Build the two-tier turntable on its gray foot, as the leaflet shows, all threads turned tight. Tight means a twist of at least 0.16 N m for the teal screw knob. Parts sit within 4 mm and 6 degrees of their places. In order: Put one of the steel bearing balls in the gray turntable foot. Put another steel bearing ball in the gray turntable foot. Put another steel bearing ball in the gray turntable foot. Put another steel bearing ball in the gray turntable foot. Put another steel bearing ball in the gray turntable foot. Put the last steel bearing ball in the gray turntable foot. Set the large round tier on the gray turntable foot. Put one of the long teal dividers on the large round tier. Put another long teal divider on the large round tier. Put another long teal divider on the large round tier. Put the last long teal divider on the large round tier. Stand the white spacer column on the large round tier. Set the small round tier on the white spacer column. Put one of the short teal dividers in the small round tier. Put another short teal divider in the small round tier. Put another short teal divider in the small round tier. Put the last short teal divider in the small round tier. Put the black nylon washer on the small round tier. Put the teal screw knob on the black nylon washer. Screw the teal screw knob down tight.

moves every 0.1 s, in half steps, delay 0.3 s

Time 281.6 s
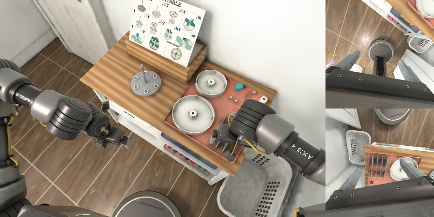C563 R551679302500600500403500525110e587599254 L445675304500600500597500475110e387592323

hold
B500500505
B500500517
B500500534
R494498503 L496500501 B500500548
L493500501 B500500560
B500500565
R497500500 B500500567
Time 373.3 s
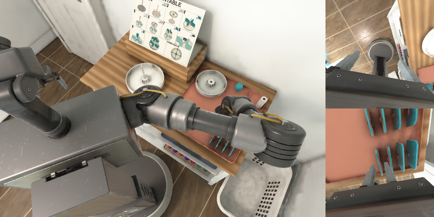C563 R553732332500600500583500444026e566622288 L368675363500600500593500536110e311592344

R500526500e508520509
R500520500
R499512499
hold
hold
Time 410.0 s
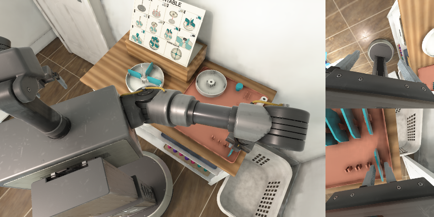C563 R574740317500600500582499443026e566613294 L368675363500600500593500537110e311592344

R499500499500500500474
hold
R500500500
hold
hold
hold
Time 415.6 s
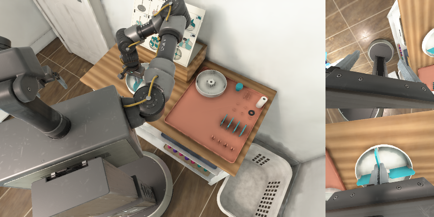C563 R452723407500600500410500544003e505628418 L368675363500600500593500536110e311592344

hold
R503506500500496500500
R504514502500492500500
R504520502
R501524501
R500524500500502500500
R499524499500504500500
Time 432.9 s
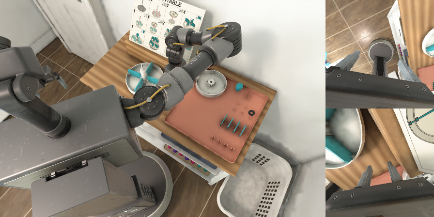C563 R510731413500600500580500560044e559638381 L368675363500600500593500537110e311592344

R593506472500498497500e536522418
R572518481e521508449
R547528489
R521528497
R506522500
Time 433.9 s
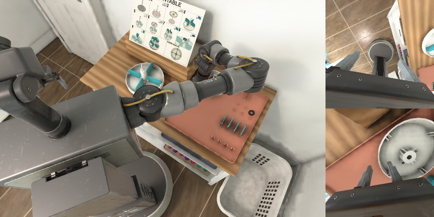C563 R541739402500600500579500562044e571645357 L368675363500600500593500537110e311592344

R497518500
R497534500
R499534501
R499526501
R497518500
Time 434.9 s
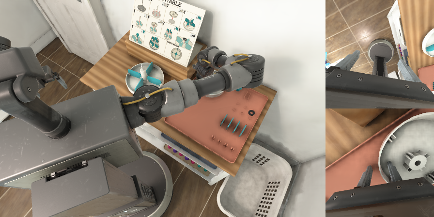C563 R540747403500600500579500562044e570645361 L368675363500600500593500536110e311592344

R499500499499500501460
R500500500500500500460
R500498500500500500463
hold
hold
R500498500
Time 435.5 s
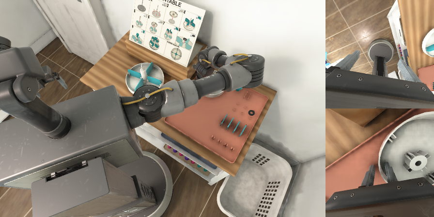C563 R540747403500600500579500562023e570645361 L368675363500600500593500537110e311592344

R500482500
R499462499
R494454497501504499500
R492458494501508499500
R484468488500516500500
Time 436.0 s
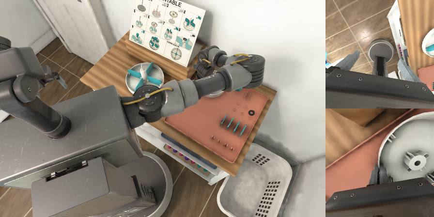C563 R540746403500600499579501562003e570645360 L368675363500600500593500537110e311592344

R475482482500524500500
R468492480500530500500
R461498478500536500500
R457500480501538499500
R454502482501536499500
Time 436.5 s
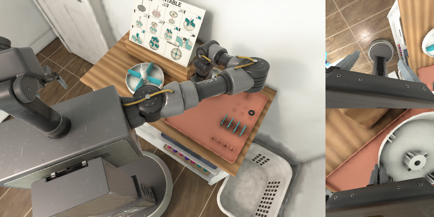C563 R536737399499600500587501549003e571645357 L368675363500600500593500537110e311592344

R450504489500536500500
R445506496500536500500
R438504503499538499500
R430500510499538499500
R417494519500536500500
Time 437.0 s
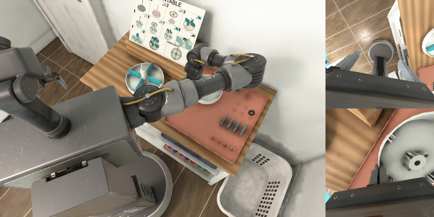C563 R525737395500600500598500519003e569644362 L368675363500600500593500537110e311592344

R407484525500534500500e432488600
R403466527501528499500e426478600
R407448525501518499500e425468584
R414434519e427460572
R420424513499498499500e429444562
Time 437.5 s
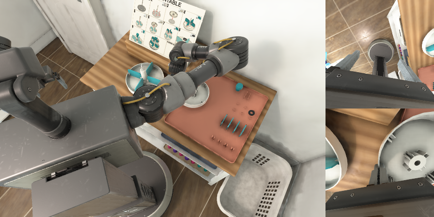C563 R501736399500600500598500481003e553641389 L368675363500600500593500537110e311592344

R425420509499488499500e428426552
R427420509500482500500e427412539
R426420511500474500500e428416531
R425422509499468499500e425426525
R424432512499464499500e427440521
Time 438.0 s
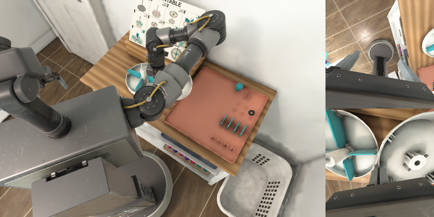C563 R481719403500600500598500480003e537629403 L368675363500600500593500536110e311592344

R424444515500462500500e427440515
R426456516500462500500e426442511
R427466518500464500500e425454509
R430478518500466500500
R433488518500466500500
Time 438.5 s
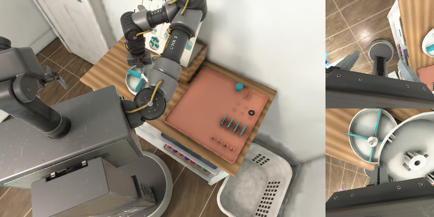C563 R460700406500600500600500510003e517610409 L368675363500600500593500536110e311592344

R448504515500472500500
R461516511500480500500
R478520506501488499500
R491518502
R500512500
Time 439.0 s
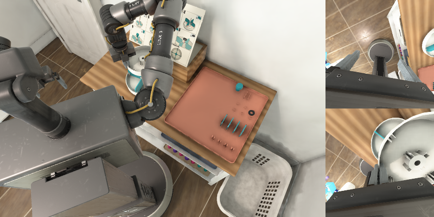C563 R442695411500600499591500541003e499603412 L368675363500600500593500537110e311592344

R501506499
hold
R500500500
hold
hold
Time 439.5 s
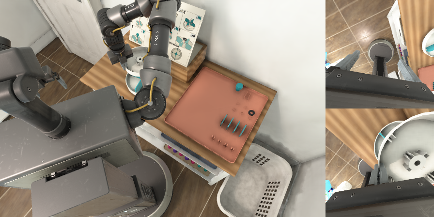C563 R439700412500600500589500545003e495606414 L368675363500600500593500536110e311592344

R501508499504500502500
R503518500507500505500
R503524500504500504500
R503528500
R500530500
R500530500501500499500e494518508
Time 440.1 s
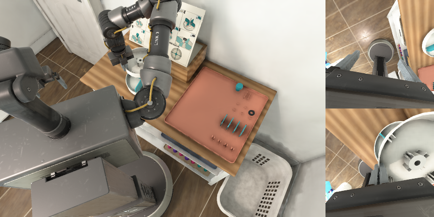C563 R439702412498600502589501546003e496608414 L368675363500600500593500537110e311592344

R500532500e497520508
R500528500e493514507
R500520500e494512505
R500512500e498508504
R500506500e499502501
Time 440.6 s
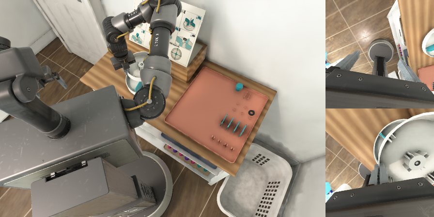C563 R439711412497600502589502546003e495615417 L368675363500600500593500537110e311592344

Re497496500
hold
hold
R500500500501500501523
hold
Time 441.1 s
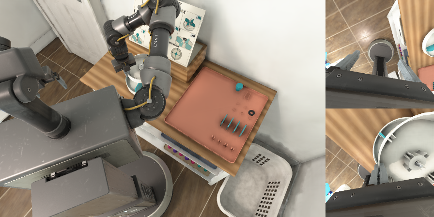C563 R439714412498600503589501546003e494616417 L368675363500600500593500536110e311592344

hold
hold
R500498500
R500480500
R503462497
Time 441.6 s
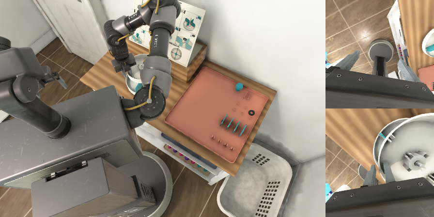C563 R439714412497600503589501545026e495616417 L368675363500600500593500536110e311592344

R516454494500496500500
R536454489499492499500
R565460482499488499500
R589468473500484500500
R603478471499482499500e608490458
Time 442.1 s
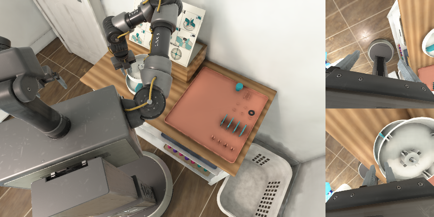C563 R442706411497600503588501547026e500610414 L368675363500600500593500537110e311592344

R607490472499482499500e608504453
R604510478499484499500e608526453
R597532485499488499500e597544455
R582558495
R568578503499502499500
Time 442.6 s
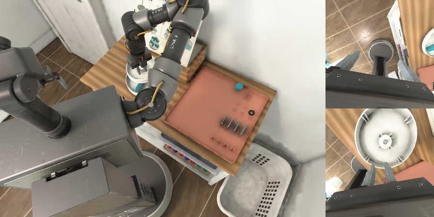C563 R464700405497600502581501559026e523609406 L368675363500600500593500536110e311592344

R554592505500512497500
R549598504500520497500
R555592495499528499500
R567580485500534500500e553570454
R579560474501536499500e568560432
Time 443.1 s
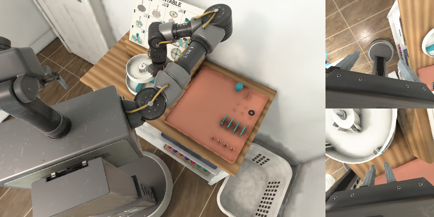C563 R485717404498600501580501560026e543625397 L368675363500600500593500537110e311592344

R589542464501538499500
R588524457500538500500
R590514450500538500500
R590504448501538499500
R590496445500538500500e551514372
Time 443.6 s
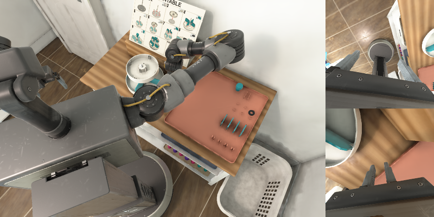C563 R505736399499600501594501533026e558640383 L368675363500600500593500536110e311592344

R589490440499538499500e541496376
R591486436499538499500e530476378
R591482436499538499500e520466376 Le500500500
R589480435500538500500e508456384
R587478435500538500500e499456392
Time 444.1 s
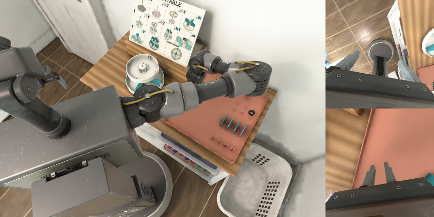C563 R530737385499600501600501497026e573645350 L368675363500600500593500536110e311592344

R587478432499536499500e494464392
R582482433499536499500e487476403
R575488437500534500500e484484412
R559502452500526500500
R540516466499516499500
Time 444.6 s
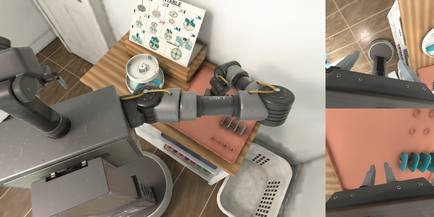C563 R554731367500600500593500462026e576634318 L368675363500600500593500537110e311592344

R521522484499508499500
R507520496
R500514500
R499508499
hold
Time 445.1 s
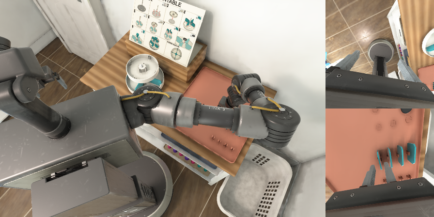C563 R568733356500600500583500444026e573633304 L368675363500600500593500537110e311592344

hold
hold
R499516501
R499530501
R499532499e503524506
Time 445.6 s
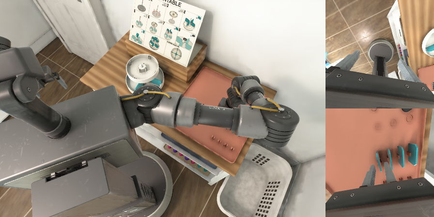C563 R568735355500600500583500444026e573634304 L368675363500600500593500537110e311592344

R499526499
R499518499
R500510500
hold
hold
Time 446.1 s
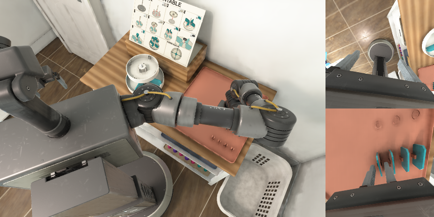C563 R568742355500600500583500444026e574638306 L368675363500600500593500537110e311592344

hold
R499500499500502500474
hold
hold
hold
hold
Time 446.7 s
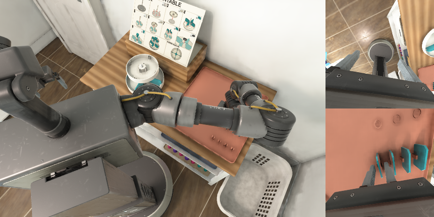C563 R568743355500600500582500443026e574638306 L368675363500600500593500536110e311592344

hold
R500490500
R500472500
R499460501
R493458504
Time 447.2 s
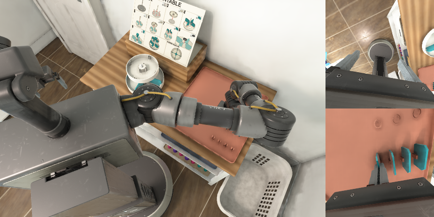C563 R568742356500600500582500443003e574639306 L368675363500600500593500537110e311592344

R479464519500502500500
R460474539500504500500e507500534
R444484557499506501500e513508559
R429492570499508501500e514512587
R422498574500510500500e511518601
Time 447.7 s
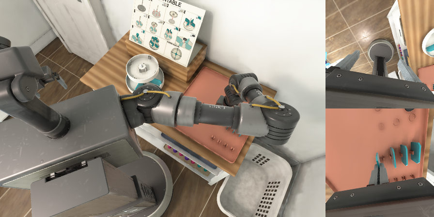C563 R565733358501600500582500442003e574633306 L368675363500600500593500536110e311592344

R421502577500510500500
R422504574501508501500
R420504576501508501500
R420502576500508500500
R420502576500508500500
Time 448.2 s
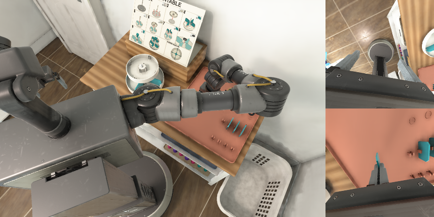C563 R545731378500600500577500436003e576637329 L368675363500600500593500537110e311592344

R420502576500506500500
R422500574500506500500
R420494573500506500500
R420490573
R422486571e439506593
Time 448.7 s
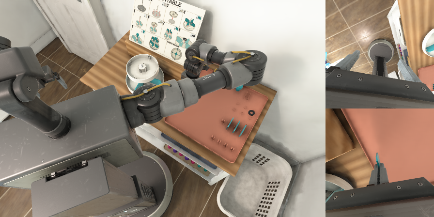C563 R523732398500600500572500431003e570642362 L368675363500600500593500536110e311592344

R422478574e435486589
R426464570500498500500e436466578
R438448562500494500500e441450562
R454430547501490499500e454436542
R472412534503484500500e469426520
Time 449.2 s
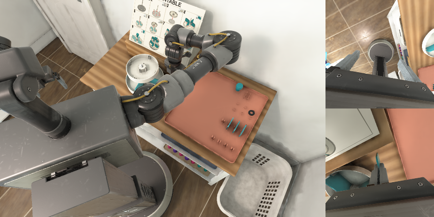C563 R501728418500600500571500429003e553643388 L368675363500600500593500536110e311592344

R481400523500480500500e477418507
R478402517500478500500e471414504
R464416517499478499500e460416509
R444436519499480499500e444428519
R421460518500482500500e428438528
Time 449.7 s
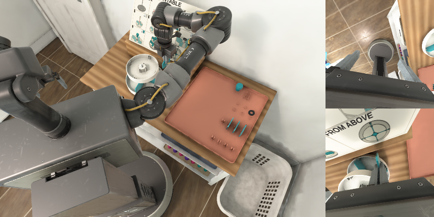C563 R491706429500600500580500439003e542625398 L368675363500600500593500537110e311592344

R407482517500484500500e418456534
R413502514500488500500e425482536
R432518508499492501500e441498530
R457526504
R483524502501498501500
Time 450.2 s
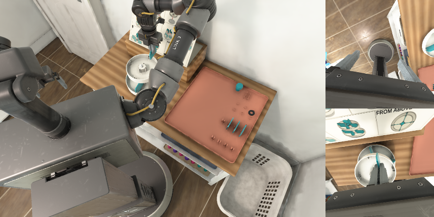C563 R472694433501600500589499454003e525607404 L368675363500600500593500537110e311592344

R497518500
R501510499
R500504500
hold
hold
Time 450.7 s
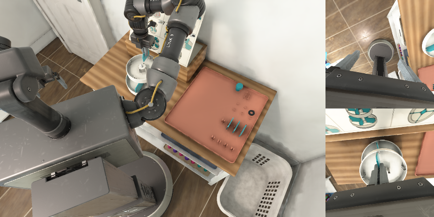C563 R465699434500600500590500457003e516608409 L368675363500600500593500536110e311592344

hold
hold
R500510497
R500518497
R501524499
R500526500
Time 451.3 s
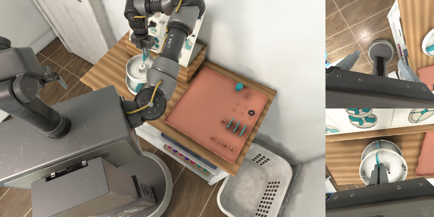C563 R465700434500600500590500457003e516609409 L368675363500600500593500536110e311592344

R500524500
R500520500
R500516500
R500510500
hold
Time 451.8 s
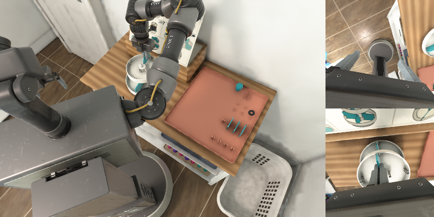C563 R465706434500600500590500457003e516612410 L368675363500600500593500537110e311592344

hold
hold
R499500499500500500523
hold
hold
hold
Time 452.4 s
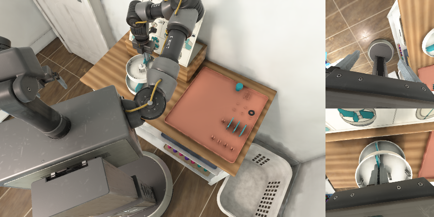C563 R465708434500600500590500457003e516614411 L368675363500600500593500537110e311592344

hold
hold
R500490500
R500472500
R503460506500502500500
R506460516500506500500
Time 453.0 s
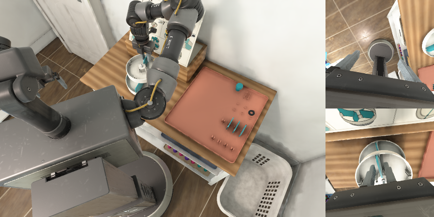C563 R464708434500600500590500457026e515614411 L368675363500600500593500536110e311592344

R517474533500512500500
R529494552500520500500
R542516551499526499500e503512503
R548536532500526500500e516520499
R552550504500524500500
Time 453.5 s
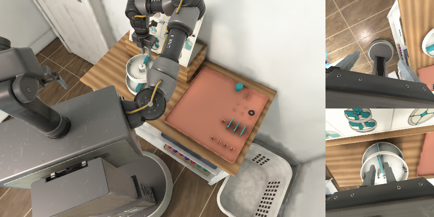C563 R466700438500600500588500453026e517610409 L368675363500600500593500537110e311592344

R559560473500520500500
R563564451500516500500
R561560439501512501500e576554468
R561556431500510500500
R561550428501508499500
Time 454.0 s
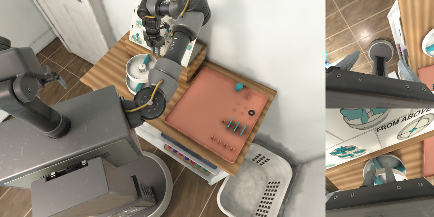C563 R480711442500600499575499434026e524617408 L368675363500600500593500537110e311592344

R563546424
R564540422500502500500e574550438
R567534422e574544430
R572526421
R571518424
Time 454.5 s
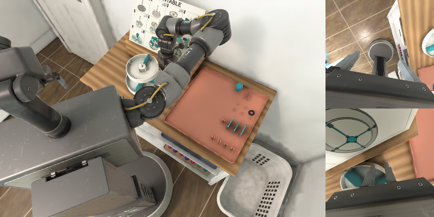C563 R497725424500600500569500428026e544630397 L368675363500600500593500536110e311592344

R574514421500498500500
R574506424500496500500
R577502424500494500500e555530382
R578498426500494500500e542510383
R581494426499494499500e534492383
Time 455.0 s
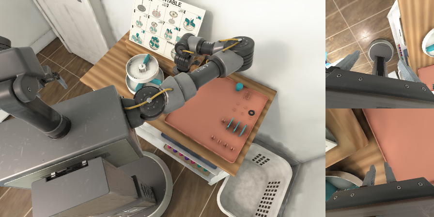C563 R516732403500600500569500428026e564641374 L368675363500600500593500536110e311592344

R580492427499494499500e525474385
R578490429500492500500e515454389 Le501496501
R581490429500492500500e505438398
R581488429500492500500e498442399
R582486430500492500500
